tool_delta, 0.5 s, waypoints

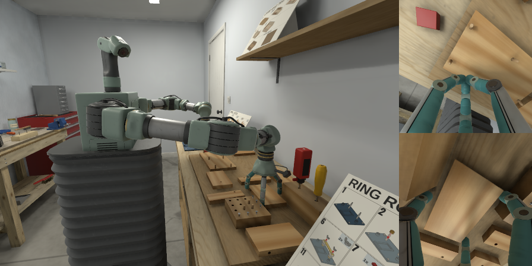R 256 419 715, 0 100 0, -98 0 -19, 135, tips 0 -75 147, 65 38 146, -65 38 146. L 36 362 1194, 1 100 -1, 97 -1 -25, 0, tips 0 8 146, 7 -3 147, -7 -3 147. Base. Camera 462, 0 22 97, 100 1 0

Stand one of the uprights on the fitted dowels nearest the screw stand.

R500499503500499499499t500500500i500499501m500499501 L500501500501501500500t500496499i496503497m504503497 B500500500
